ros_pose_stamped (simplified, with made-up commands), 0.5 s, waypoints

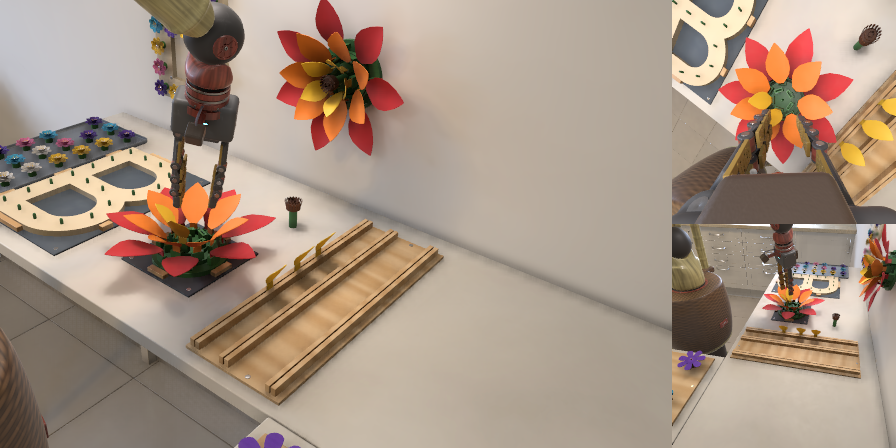R 524 86 142, -1 23 -97, 76 -63 -16, 41. Base. Camera 53 -737 647, 59 62 -51, 74 -66 6
pose: {position: {x: 0.5237, y: 0.0857, z: 0.1416}, orientation: {x: -0.900, y: -0.419, z: -0.042, w: 0.107}}
gripper: {position: 0.0408}
base: {forward: 0.0000, left: 0.0000, turn_left: 0.000}

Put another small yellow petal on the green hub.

pose: {position: {x: 0.5395, y: 0.0227, z: 0.1451}, orientation: {x: -0.992, y: 0.063, z: -0.085, w: 0.065}}
base: {forward: 0.0001, left: 0.0001, turn_left: 0.000}
